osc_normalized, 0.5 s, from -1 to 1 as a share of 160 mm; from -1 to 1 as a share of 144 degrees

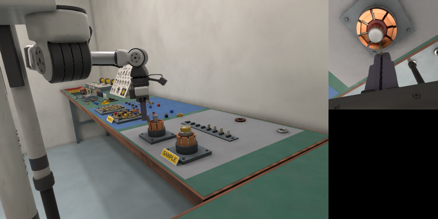R 487 188 88, 0 0 -100, -29 -96 0, 1. Base. Camera 224 -599 305, 40 89 -23, 90 -42 -8

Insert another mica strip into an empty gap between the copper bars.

[0.005, -0.002, -0.118, 0.000, 0.000, 0.000, 1.00, 0.000, 0.000, 0.000]
